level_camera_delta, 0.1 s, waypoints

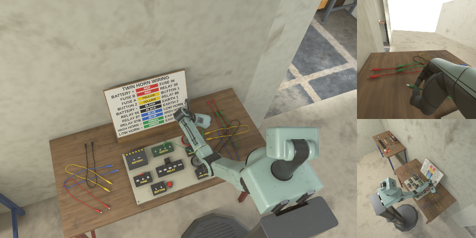R 202 1537 1024, 10 88 46, 98 0 -22, 0, tips 23 42 128, 25 66 131, 8 53 80, -14 50 71. Base. Camera 1574, 2 83 56, 100 -3 0

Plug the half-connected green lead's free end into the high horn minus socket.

R500498498499497500501t500503499i500497499m500500500r500500500 B500500500
